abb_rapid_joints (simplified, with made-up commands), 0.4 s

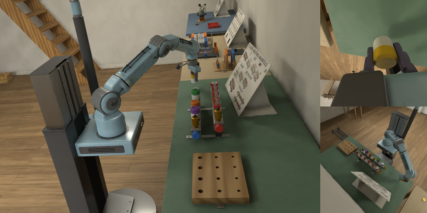R joints -44 59 19 57 -40 78 12, 469 535 883, -1 0 -100, 46 -89 -1, 41. Torso joints 488. Base. Camera 536 -1285 1591, -15 89 -44, 99 11 -11
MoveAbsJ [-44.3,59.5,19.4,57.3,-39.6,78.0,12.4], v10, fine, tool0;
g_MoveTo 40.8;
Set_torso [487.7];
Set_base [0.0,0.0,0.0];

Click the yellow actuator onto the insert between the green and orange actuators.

MoveAbsJ [-35.1,45.2,20.3,76.6,-35.6,72.4,22.3], v300, fine, tool0;
g_MoveTo 31.0;
